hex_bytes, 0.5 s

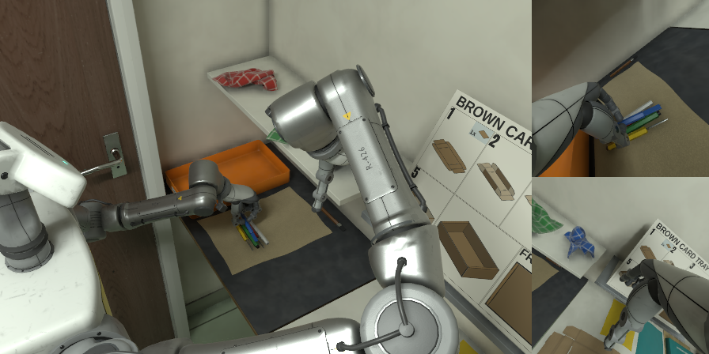R 134 609 697, 0 100 0, 86 0 51, 104, tips 9 -10 133, 25 112 135, 7 113 135, -11 113 131. L -66 1060 1079, 0 100 0, -86 0 -52, 0, tips 18 -41 122, 20 -61 123, 7 -48 70, -11 -45 61. Base. Camera 1108, 0 64 77, 100 1 0

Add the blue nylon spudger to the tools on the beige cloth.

8008008008008008000008008008008008008008008008008008008007CD8258D1800800800FEC800800800800800800800800800800800800800800800
